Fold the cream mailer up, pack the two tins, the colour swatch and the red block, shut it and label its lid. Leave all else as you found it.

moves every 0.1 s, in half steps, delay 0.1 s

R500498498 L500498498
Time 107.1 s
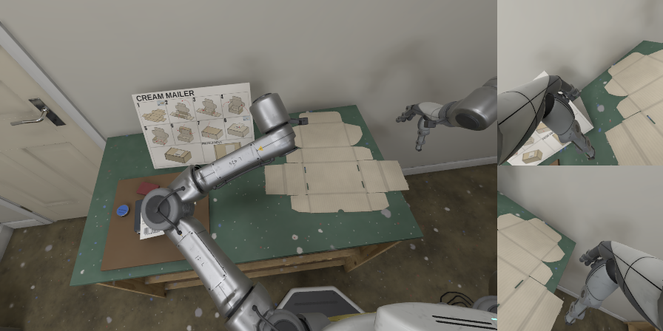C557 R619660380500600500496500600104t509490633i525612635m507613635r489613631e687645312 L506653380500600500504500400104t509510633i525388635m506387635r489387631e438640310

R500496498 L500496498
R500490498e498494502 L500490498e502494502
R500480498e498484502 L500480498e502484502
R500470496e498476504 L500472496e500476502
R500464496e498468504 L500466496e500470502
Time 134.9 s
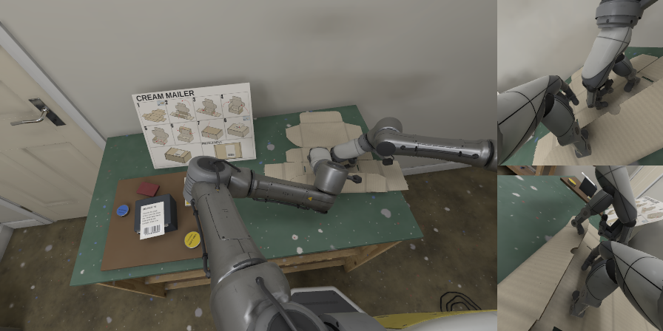C557 R571704375499600506400499500030t515519622i516583623m506547580r489544572e661627325 L550693370500598518499518402036t514487621i516418623m507453580r489457571e464627322

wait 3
Lt503483499
hold
hold
Rt500498501
hold
hold
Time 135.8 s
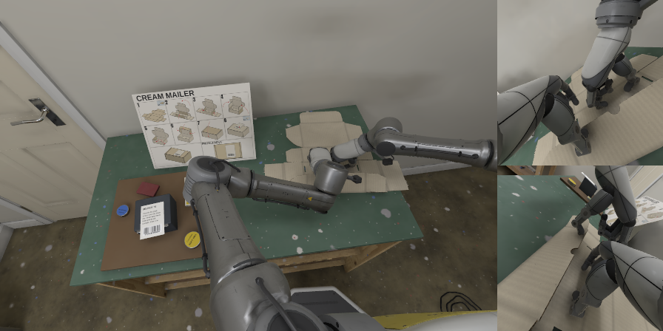C557 R571704375499600506400499500030t514519622i516583623m506547580r489544572e661628325 L550694370500598518499518402035t514486622i516418623m507453580r489457571e464627322

Ri500503502
Lt503484499
hold
hold
hold
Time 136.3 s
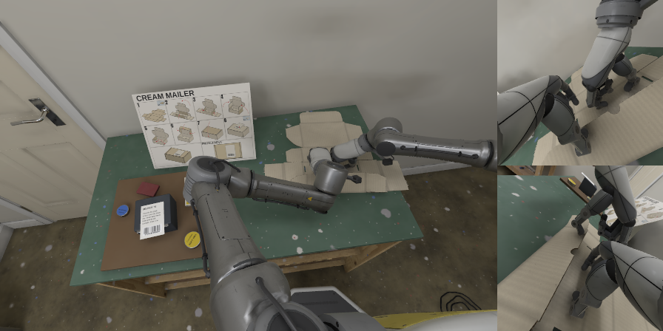C557 R571704375499600506400499500030t514519622i516583623m506547580r489544572e661628325 L550694370500598518499518402035t514486622i516418623m507453580r489457571e464627322

hold
hold
hold
Rt500499502
hold
hold
hold
Lt503485499
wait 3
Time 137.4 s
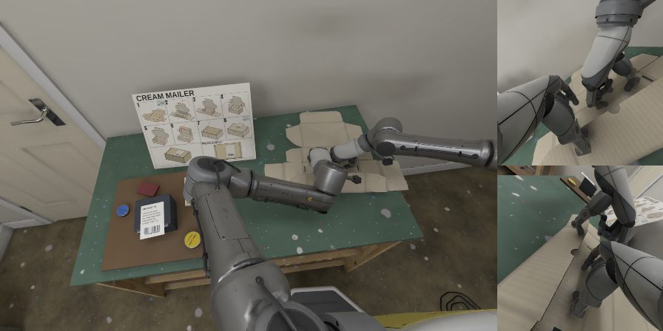C557 R571704375499600506400499500030t514519622i516583623m506547580r489544572e661628325 L550694370500598518499518402034t514486622i516418623m507453580r489457571e464627322

hold
hold
hold
hold
Lt503486499
hold
hold
Ri500503503
hold
hold
Rt500499502
hold
hold
hold
hold
Ri500504502
hold
hold
hold
hold
hold
hold
hold
Rt499498502
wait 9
Lt502486500
hold
hold
Ri500503502
hold
L495502507504502500500
L493476489508516499500
L493450471512530499500
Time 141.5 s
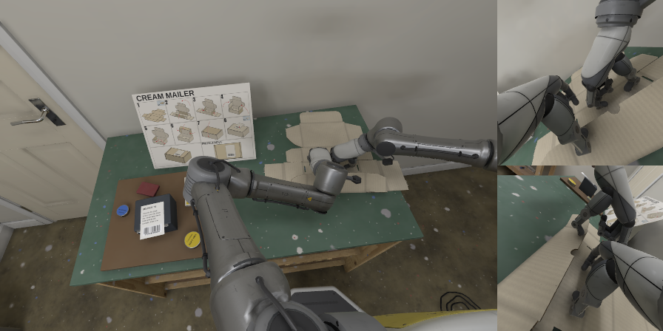C557 R571704375499600506400499500030t514519622i516583623m506547580r489544572e661627325 L549694370501598518498518402033t514484622i516418623m507453580r489457571e464627322

Rt499497502 L494448462514544496500t501494499e435460479
L494460462515554494500t500502500e428460470
L492468465517556494500t499507500e425468460
Ri500504502 L488474465517556492500t499508501e426476452
L484480464513558489500e425484442
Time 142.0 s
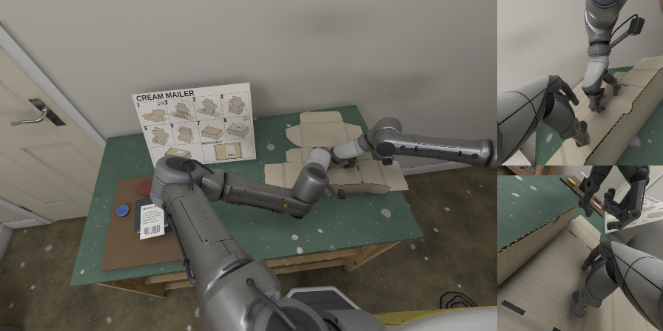C557 R570704375499600506400499500030t514518622i516582623m506547580r489544572e662627324 L548681361515594530457534416026t515477622i516418623m507453580r489457571e443616313

L480484460510558485500e426496432
L476490460510558483500e431520419
L472496461508558485500t500501500e441554406
Rt499498502 L468504461506558485500
L468508463506558485500
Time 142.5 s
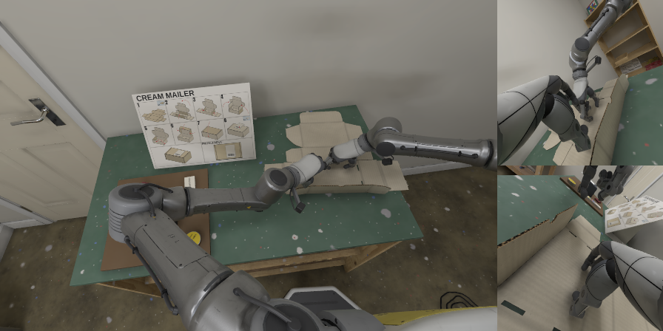C557 R570704375499600506400499500030t514518622i516582623m506547580r489544572e662627324 L544677352539588526428547449030t515481622i516418623m507453580r489457571e429619297

L468514469508558485500
L471522477508556483500
Ri500505502 L470550481504550483500
L469574491500540484500
L480554522499524490500
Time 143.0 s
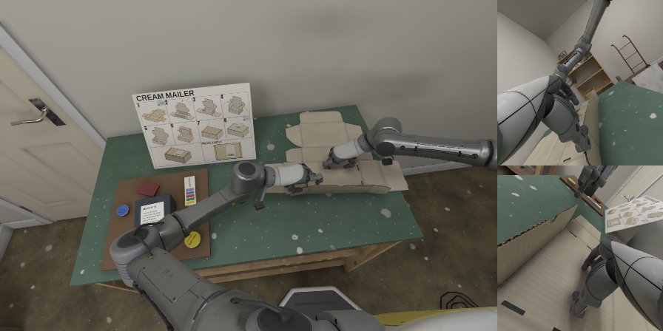C557 R570704375500600506400500500030t514518622i516582623m506547580r489544572e662627324 L536683344559580506420559493030t514481622i516418623m507453580r489457571e429640282

L496520553
Rt500499502 L513504565
Ri500505503 L529500563
L547498545
L561498526
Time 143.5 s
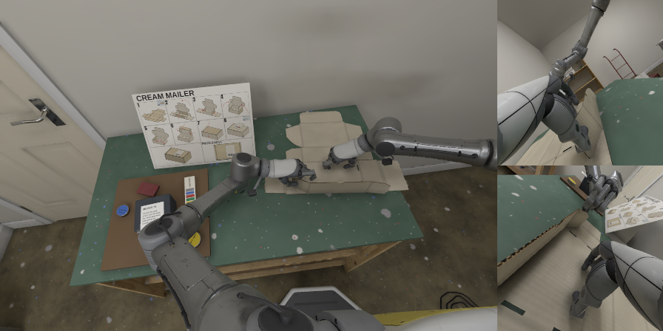C557 R570704375500600506400500500030t514518622i516582623m506547580r489544572e662627325 L537690357563577499423563501031t514482622i516418623m507453580r489457571e442645294

L569500505
L569500488
L561500471t500498500
L548500461
L527500473
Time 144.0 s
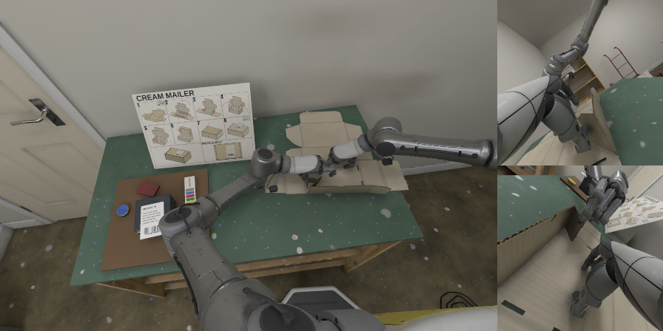C557 R571704375499600506400499500030t514518622i516582623m506547580r489544572e662627324 L553690356563578499422563501031t514482622i516418623m507453580r489457571e448648298

Ri500505503 L509500491
hold
hold
L495468509
L489438511
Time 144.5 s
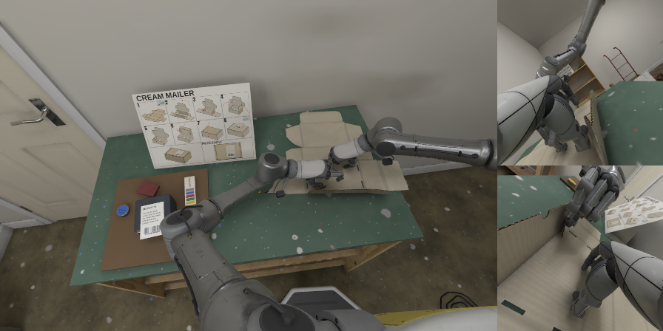C557 R571704375499600506400499500030t514519622i516583623m506547580r489544572e662627324 L557690352563578499422563501030t515481622i516418623m507453580r489457571e447647298

L489440487
L493456456
Rt500499502 L497480434
Ri500506503 L496498428t500501500
L497502454
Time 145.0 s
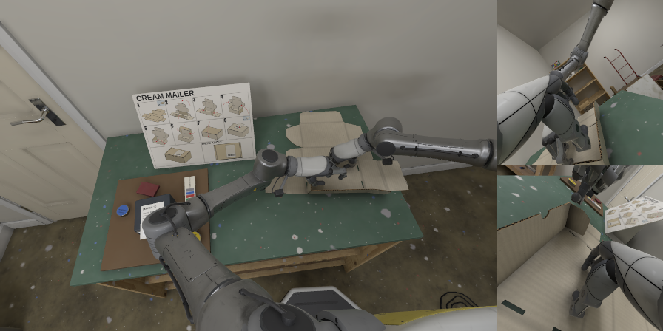C557 R571704375499600506400499500030t514519622i516583623m506547580r489544572e662627324 L555678343563578500422563501029t515481622i516418623m507453580r489457571e438642293

L500500484
hold
hold
hold
L500538504
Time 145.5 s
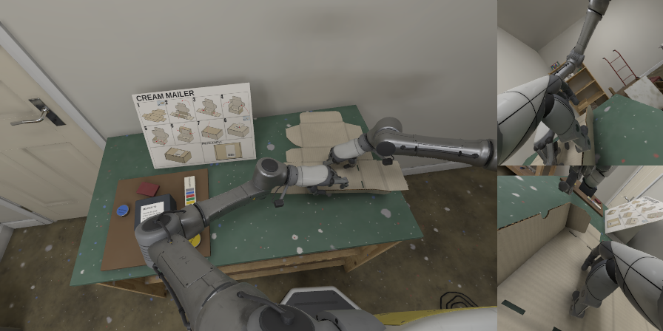C557 R571704375499600506400499500030t514519622i516583623m506547580r489544572e662627324 L554678339563578500422563501030t514481622i516418623m507453580r489457571e437642291

L501568510
L500550522
L500516534
L500500540e520504520
L500498538
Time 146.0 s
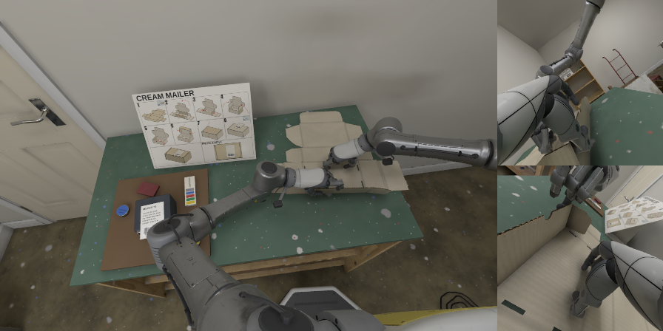C557 R571704375499600506400499500030t514519622i516583623m506547580r489544572e662627324 L554688344563578499422563501030t514481622i516418623m507453580r489457571e442648292

L501500524
hold
Lt500499500
Ri500505503
Lt500498500
hold
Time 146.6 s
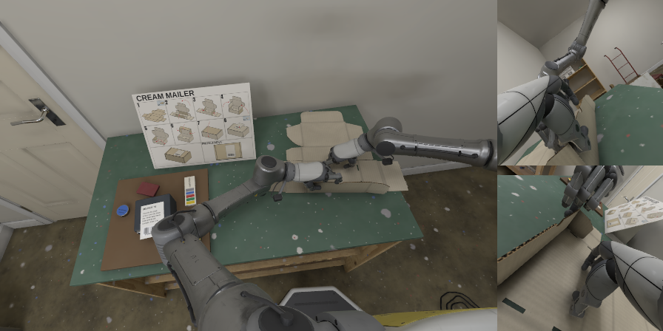C557 R570704376499600506400499500030t514519622i516583624m506547580r489544572e662627324 L554688348563578500422563500031t514482622i516418623m507453580r489457571e444648294

L500496502
L489480491502506500500
L480462480
L476450483500506500500
L479448492
L490466499t500501500
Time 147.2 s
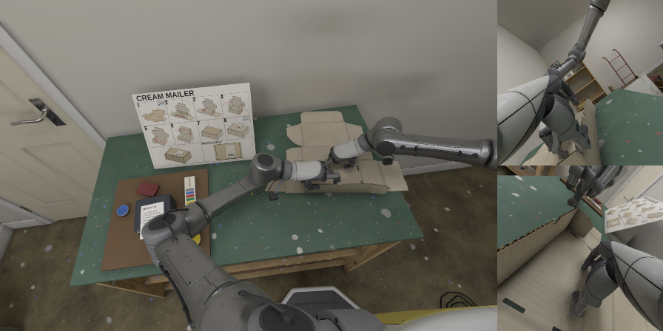C557 R570704376499600506400499500030t514519622i516583624m506547580r489544572e662627324 L551681346563578499422563502029t515480622i516418623m507453580r489457571e439643293

hold
L500498500
Ri501504503
hold
hold
L481492528500500502500
